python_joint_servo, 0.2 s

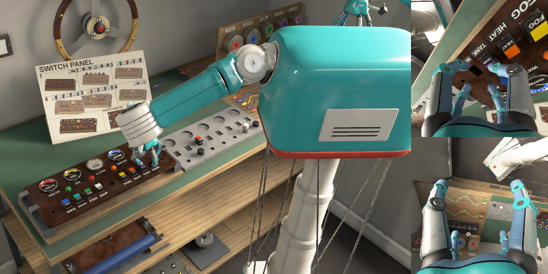R joints 79 47 -46 111 99 -112 -8, 383 -164 474, 0 0 -100, 0 100 0, 126, tips 0 -73 123, 72 0 123, 0 72 123, -72 0 123. L joints -38 64 3 107 67 -59 -54, 167 541 96, 8 -10 -99, -57 81 -13, 48, tips 0 29 123, 32 0 123, 0 -32 123, -32 0 123. Torso joints 680. Base. Camera -996 509 1111, 78 -11 -62, -9 -99 6
right.servo_j([1.386, 0.818, -0.802, 1.944, 1.727, -1.961, -0.144])
right.gripper.move(0.126)
right.move_thumb(0.000, -0.073, 0.123)
right.move_index(0.072, 0.000, 0.123)
right.move_middle(0.000, 0.072, 0.123)
right.move_ring(-0.072, 0.000, 0.123)
left.servo_j([-0.672, 1.124, 0.055, 1.872, 1.170, -1.034, -0.950])
left.gripper.move(0.048)
left.move_thumb(0.000, 0.029, 0.123)
left.move_index(0.032, 0.000, 0.123)
left.move_middle(0.000, -0.032, 0.123)
left.move_ring(-0.032, 0.000, 0.123)
torso.move(0.680)
base.move(0.000, 0.000, 0.000)

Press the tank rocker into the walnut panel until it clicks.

right.servo_j([1.386, 0.821, -0.799, 1.948, 1.730, -1.962, -0.142])
left.servo_j([-0.682, 1.130, 0.061, 1.882, 1.173, -1.028, -0.945])
left.gripper.move(0.055)
left.move_thumb(0.000, 0.037, 0.126)
left.move_index(0.031, 0.000, 0.123)
left.move_middle(0.000, -0.031, 0.123)
left.move_ring(-0.031, 0.000, 0.123)
torso.move(0.679)
base.move(0.000, 0.000, 0.001)
